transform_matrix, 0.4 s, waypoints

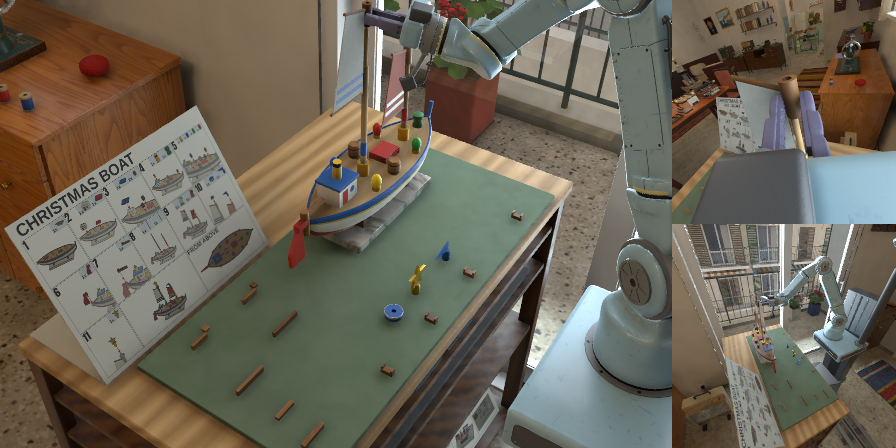R 636 -116 443, 92 36 17, 37 -93 -1, 15. Base. Camera -31 942 1054, 44 -62 -65, -82 -57 0
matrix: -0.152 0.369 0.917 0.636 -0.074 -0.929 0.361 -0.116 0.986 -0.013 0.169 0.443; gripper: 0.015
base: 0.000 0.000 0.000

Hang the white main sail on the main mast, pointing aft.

matrix: -0.151 0.368 0.917 0.635 -0.076 -0.930 0.361 -0.114 0.986 -0.015 0.168 0.435; gripper: 0.008
base: 0.000 0.001 0.000
